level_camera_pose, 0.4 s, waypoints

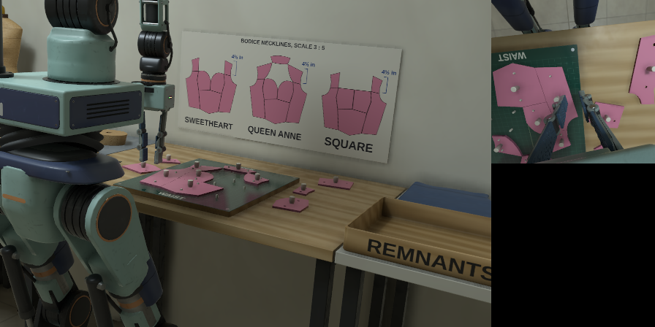R -220 344 1491, 0 100 0, -95 0 32, 30. Base. Camera 417, 2 23 97, 100 -7 0
R445586623500600500405500532030 B500500500

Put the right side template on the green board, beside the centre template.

R408586634500600500405500532030
